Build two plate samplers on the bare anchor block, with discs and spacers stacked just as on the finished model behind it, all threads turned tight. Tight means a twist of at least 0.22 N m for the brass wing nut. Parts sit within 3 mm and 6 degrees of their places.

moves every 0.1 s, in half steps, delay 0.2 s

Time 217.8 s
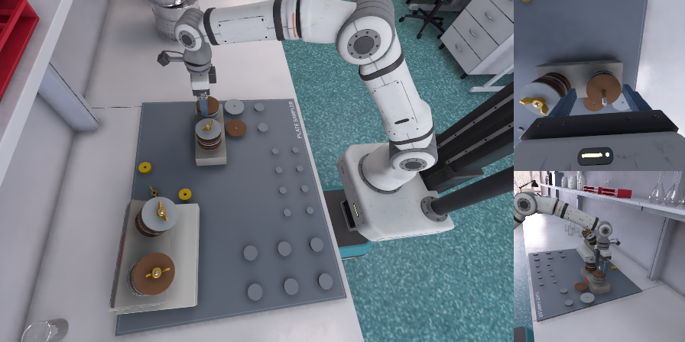C563 R472644380500600500479500598088e560564358

R448454427500462500500
R458466425500462500500
R469480424500462500500
R479492424500464500500
R486506425500464500500
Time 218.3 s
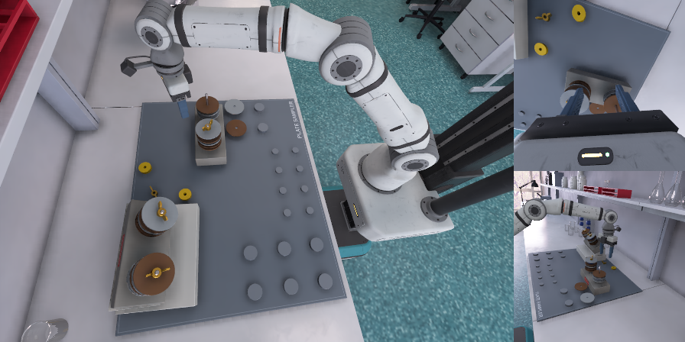C563 R459633359500600500445500584054e553571350

R492518424500464500500
R500542423500468500500
R507560421500472500500
R511572422499474502500
R512574425499474502500
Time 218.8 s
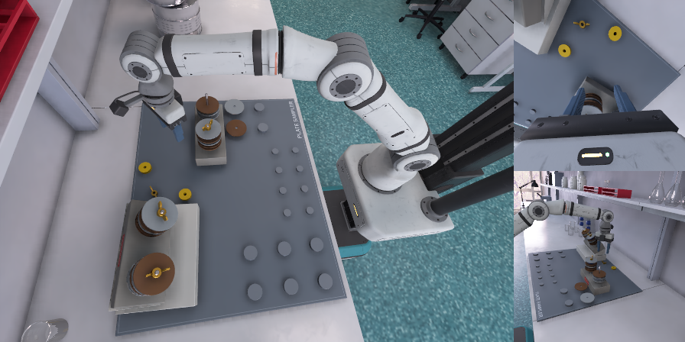C563 R459641341500600501425500566054e551572340

R513576426500476500500
R513576426500476500500
R514574429500476500500
R513566436500478500500
R509550451500482500500
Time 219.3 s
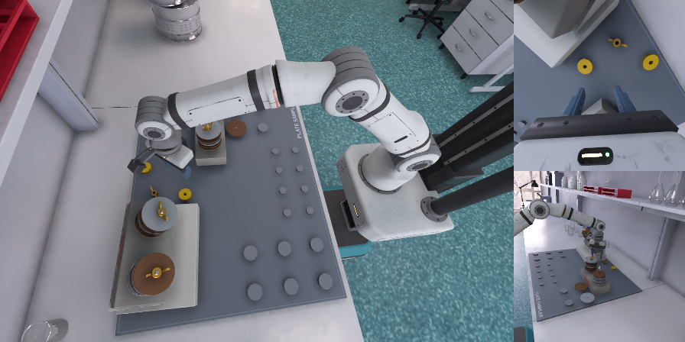C563 R462661322500600501412500548054e551573331

R506534467497488500500
R503516484
hold
R501500498500500500500
hold
